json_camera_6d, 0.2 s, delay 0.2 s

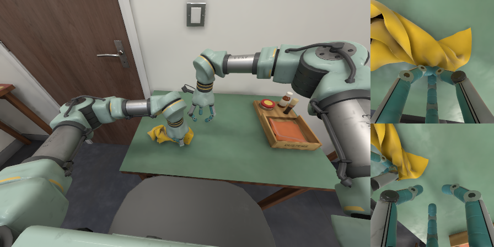R 72 -30 603, 0 68 73, 89 -33 31, 42, tips 0 -29 146, 25 15 147, -25 15 147. L -25 79 610, 8 58 81, 65 -64 40, 0, tips 0 7 147, 6 -2 145, -8 -5 148. Base. Head 5 47. Camera 521, 0 -68 -74
{"right": {"position": [0.072, -0.030, 0.603], "rotation": [-0.451, -0.654, 0.607, 0.892, -0.331, 0.307], "gripper": 0.042, "thumb": [0.000, -0.029, 0.146], "index": [0.025, 0.015, 0.147], "middle": [-0.025, 0.015, 0.147]}, "left": {"position": [-0.025, 0.079, 0.610], "rotation": [-0.752, -0.501, 0.427, 0.654, -0.643, 0.398], "gripper": 0.000, "thumb": [0.000, 0.007, 0.147], "index": [0.006, -0.002, 0.145], "middle": [-0.008, -0.005, 0.148]}, "base": [0.000, 0.000, 0.000], "head": [0.095, 0.821]}

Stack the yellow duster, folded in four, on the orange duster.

{"right": {"position": [0.017, -0.017, 0.624], "rotation": [-0.451, -0.655, 0.607, 0.893, -0.330, 0.307], "gripper": 0.042, "thumb": [0.000, -0.030, 0.146], "index": [0.026, 0.015, 0.147], "middle": [-0.025, 0.015, 0.146]}, "left": {"position": [-0.025, 0.077, 0.607], "rotation": [-0.761, -0.545, 0.352, 0.632, -0.745, 0.215], "gripper": 0.000, "thumb": [0.000, -0.005, 0.140], "index": [-0.006, 0.003, 0.138], "middle": [0.010, 0.006, 0.136]}, "base": [0.000, 0.000, 0.000], "head": [0.096, 0.821]}
